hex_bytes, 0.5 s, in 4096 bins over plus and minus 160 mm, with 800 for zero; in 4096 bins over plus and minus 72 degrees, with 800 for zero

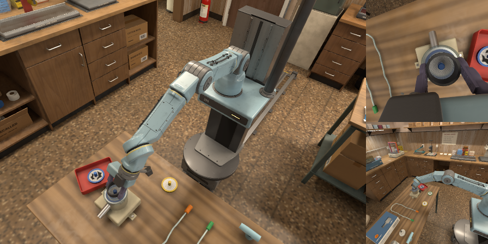R -149 784 381, -32 86 -39, -76 1 65, 53. Base. Camera 1706, 7 72 69, 100 -9 0

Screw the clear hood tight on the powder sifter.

87981783C6BE810A311CC800800800
